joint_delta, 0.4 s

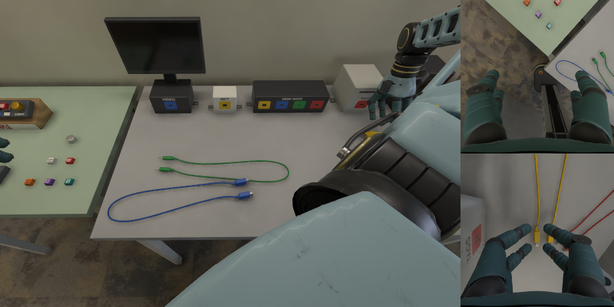R joints 4 116 -64 68 137 -69 150, 154 -704 64, -25 10 -96, -89 37 27, 17, tips 19 -16 131, 19 17 131, -19 17 131, -19 -17 131. L joints 120 39 -102 90 -67 97 -40, 489 173 263, 0 0 -100, 0 -100 0, 112, tips 19 66 131, 19 -66 131, -19 -66 131, -19 66 131. Torso joints 687. Base. Head -40 55. Camera 107 -48 526, 44 -37 -82, -64 -77 0

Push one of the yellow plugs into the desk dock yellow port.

R441416578429443460531495t500502500i500498500m500498500r500502500 L500501500501500500500500 B500500500
